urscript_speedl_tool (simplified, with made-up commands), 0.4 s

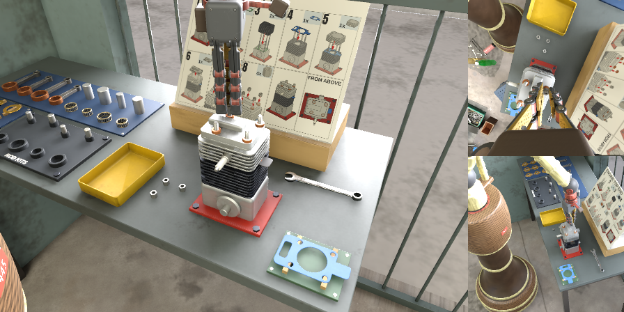R -12 315 557, 0 100 0, 9 0 100, 12. Camera 542, -1 62 78, 100 1 0

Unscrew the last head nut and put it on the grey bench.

speedl(in_tool([0.000, -0.002, -0.005, 0.01, 0.00, -0.36]), a=5)
rq_move(239)
